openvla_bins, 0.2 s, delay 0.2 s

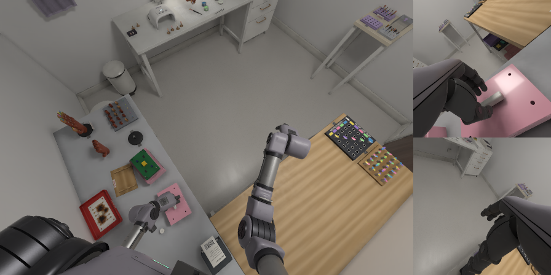R 337 7 788, 0 36 93, 38 -86 34, 96, tips 15 -12 123, 26 105 124, 5 106 125, -16 106 122, -40 102 103. L -186 361 896, 0 36 93, -86 47 -18, 29, tips 15 -25 124, 22 -69 125, 5 -69 126, -11 -40 66, -27 -37 59. Base. Camera 1052, 0 -36 -93

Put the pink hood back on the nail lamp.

128 128 128 128 128 128 255 128 128 128 128 128 128 128 128 128 128 128 128 128 128 128 128 129 130 128 128 128 78 128 128 128 128 128 128 128 128 128 128 128 128 128 128 128 128 128 128
